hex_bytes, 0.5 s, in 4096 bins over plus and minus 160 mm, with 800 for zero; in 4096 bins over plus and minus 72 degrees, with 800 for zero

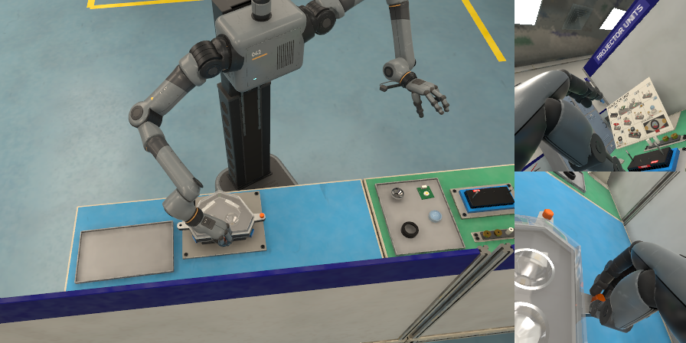R -148 1360 660, 12 99 -7, 93 -14 -33, 5, tips 16 37 122, 25 58 124, 6 60 125, -14 43 57. L 613 1215 1091, 45 62 -64, -36 79 51, 96, tips 17 11 123, 29 -103 125, 6 -105 125, -13 -40 66. Base. Camera 2322, -2 82 57, 100 2 0

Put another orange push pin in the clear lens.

8008027F1800800800E0B7D86BD86D80F8C98388008A482F800800800800800800800800800000800800800800800800800800800800800800800800800
